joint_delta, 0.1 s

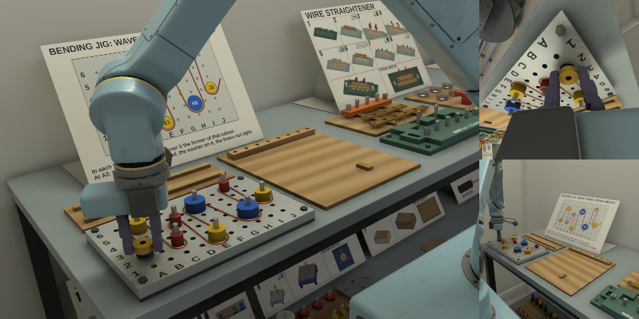R joints -40 35 17 106 -27 47 -100, 366 391 45, 0 0 -100, 47 88 -1, 26. Torso joints 458. Camera -156 589 368, 78 -51 -37, -57 -82 -6

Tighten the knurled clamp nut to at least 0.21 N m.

R433493416495576501704474 T499
